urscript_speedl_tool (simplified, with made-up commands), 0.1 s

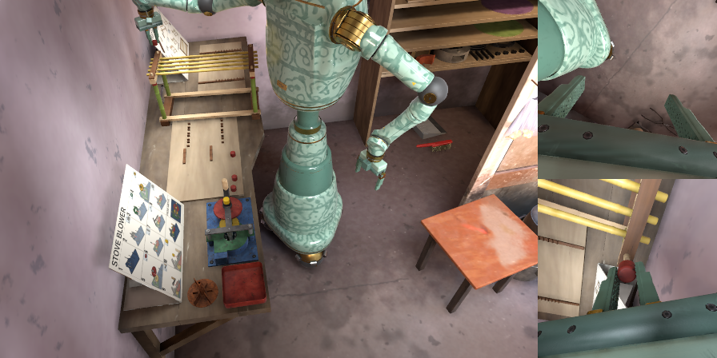R -579 884 1731, 0 100 1, -83 0 -55, 23. L 363 1224 1127, -7 100 0, 54 4 -84, 110. Base. Camera 2020, -3 73 68, 100 4 0

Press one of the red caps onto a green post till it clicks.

right: speedl(in_tool([-0.004, 0.000, 0.011, 0.00, 0.00, 0.00]), a=5)
right: rq_move(255)
left: speedl(in_tool([0.000, 0.000, 0.000, 0.00, 0.00, 0.00]), a=5)
left: rq_move(0)
set_base([0.000, 0.000, 0.00])
